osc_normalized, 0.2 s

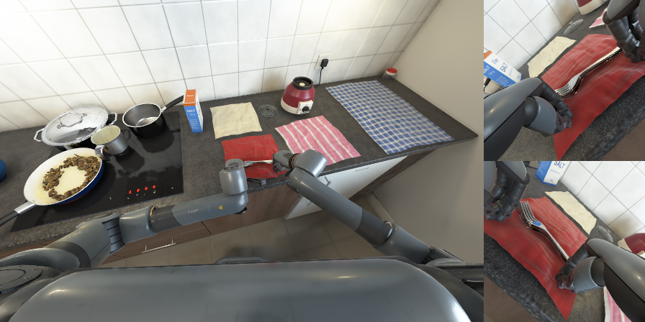R 492 -168 917, 3 1 -100, 94 34 3, 0, tips 16 44 124, 24 51 125, 6 49 125, -13 48 121. L 463 2 917, 4 -1 -100, -100 -5 -4, 0, tips 16 -43 123, 24 -54 125, 6 -52 125, -13 -51 121. Base. Head -2 55. Camera 122 -2 1520, 57 -2 -82, -3 -100 0

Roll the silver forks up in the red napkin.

[0.000, 0.000, 0.000, 0.000, 0.000, 0.000, 1.00, -0.002, 0.015, -0.008, -0.001, -0.007, -0.002, 0.000, 0.000, 0.000, 0.000, 0.000, 0.000, 0.000, 0.000, 0.000, 0.000, 0.000, 0.000, 1.00, 0.000, 0.000, 0.000, 0.000, 0.000, 0.000, 0.000, 0.000, 0.000, 0.000, 0.000, 0.000, 0.000, 0.000, 0.000, 0.000, 0.000]
